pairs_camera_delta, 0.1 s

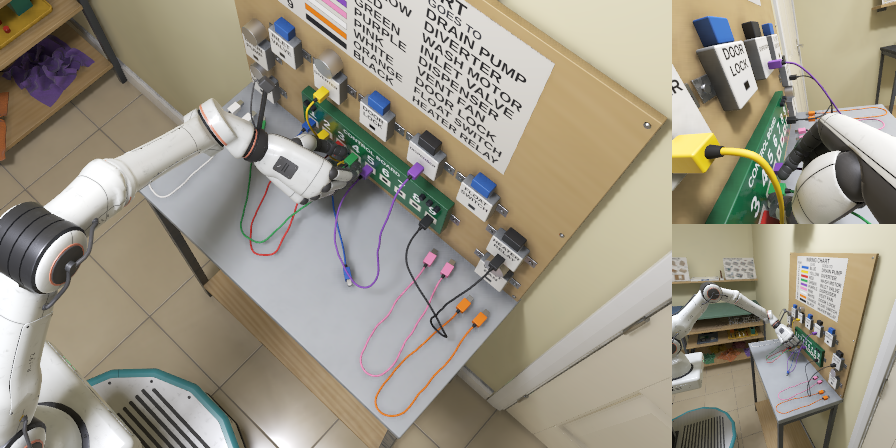R 20 -130 1397, 58 -15 80, 62 72 -31, 9, tips 22 46 175, 22 91 178, 9 62 100, -14 58 92, -31 56 83. Base. Camera 1368, -1 -38 -92

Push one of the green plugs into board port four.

position x=-9 y=+4 z=-10 rotation rx=-0.1 ry=-0.1 rz=-0.2 grip=+12 thumb thumb_x=+0 thumb_y=-12 thumb_z=+2 index index_x=-1 index_y=+1 index_z=+0 middle middle_x=+0 middle_y=+0 middle_z=+3 ring ring_x=+0 ring_y=+0 ring_z=+2 little little_x=+1 little_y=+0 little_z=+2 | base forward=+0 left=+0 turn_left=+0.0
